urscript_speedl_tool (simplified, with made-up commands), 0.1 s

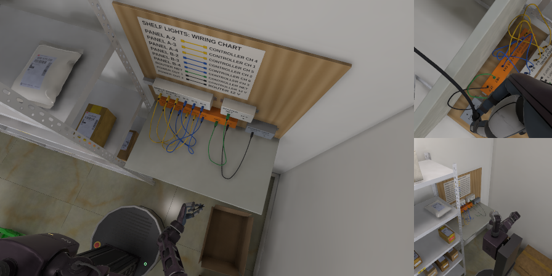R -26 1052 29, 94 20 28, -30 8 95, 1, tips 11 28 105, 14 48 107, 5 37 55, -8 35 49, -18 34 45. Base. Camera 1977, 1 94 33, 100 -1 0

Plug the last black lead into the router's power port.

speedl(in_tool([0.000, 0.000, 0.000, 0.00, 0.00, 0.00]), a=5)
rq_move(255)
set_thumb([0.000, 0.000, 0.000])
set_index([0.000, 0.000, 0.000])
set_middle([0.000, 0.000, 0.000])
set_ring([0.000, 0.000, 0.000])
set_little([0.000, 0.000, 0.000])
set_base([0.000, 0.000, 0.00])
